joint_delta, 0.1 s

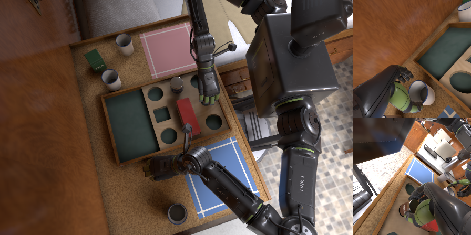R joints 107 32 -104 132 100 -41 -4, 261 15 85, -1 -2 -100, -17 99 -2, 31, tips 16 24 124, 21 68 125, 4 72 126, -13 64 122, -28 65 109. L joints 122 69 -122 122 67 -60 59, 467 283 101, 1 -1 -100, -100 2 -1, 68, tips 15 -5 125, 21 -88 126, 4 -88 125, -12 -89 122, -27 -87 110. Torso joints 373. Base. Camera 428 395 969, -3 -32 -95, -100 9 0

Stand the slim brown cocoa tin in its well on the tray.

R495499494501488504504485t500518496i499491497m501490497r500499500l500501500 Lt500500500i500500500m500500500r500500500l499496499 B500500500
